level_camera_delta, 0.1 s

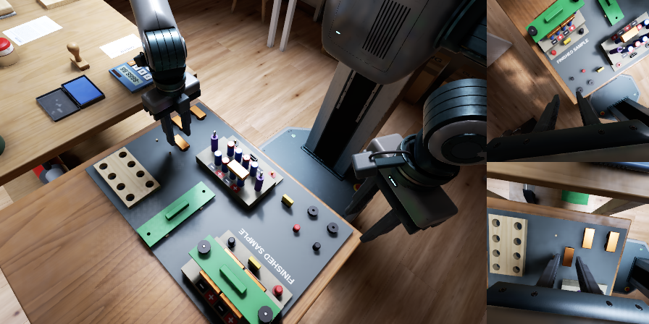R -124 610 503, 0 100 0, 71 0 71, 40. L 246 464 206, 0 100 0, -31 0 95, 42. Camera 662, 7 82 57, 100 -8 0

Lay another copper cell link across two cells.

R500503500500500500500 L500500500
